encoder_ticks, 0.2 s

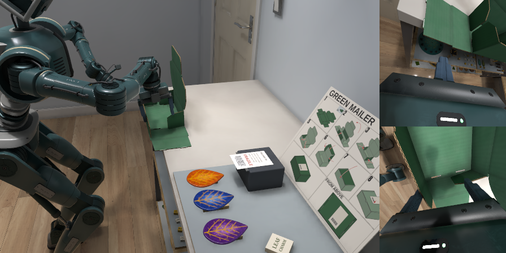R joints 85 38 -88 105 78 -86 -25, 471 -132 850, 15 1 -99, 99 4 15, 100. L joints 68 75 -113 140 -8 -47 108, 376 201 783, 72 -31 -62, -13 -94 31, 0. Torso joints 307. Base. Camera 329 -1344 1479, 19 85 -49, 98 -22 0
3011,2479,1045,3242,2936,1073,1760,100,2817,2898,761,3637,1960,1516,3279,0,307,0,0,2048

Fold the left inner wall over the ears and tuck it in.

3003,2472,1041,3222,2947,1072,1747,100,2751,2875,758,3617,1803,1431,3317,0,306,0,0,2048
